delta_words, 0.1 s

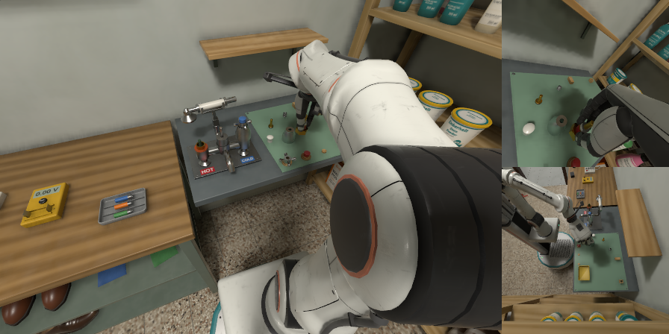R 188 443 600, 2 100 4, 50 -5 87, 13, tips 21 46 176, 34 80 177, 8 80 178, -15 61 80, -31 59 72. Base. Head -17 49. Camera 1416, 0 75 66, 100 0 0

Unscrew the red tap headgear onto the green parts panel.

R right 24 down 25 away 43 tipaway 1 tipright 1 close 12t501513496i498494498m500494497r500500500l501500500 B500500500
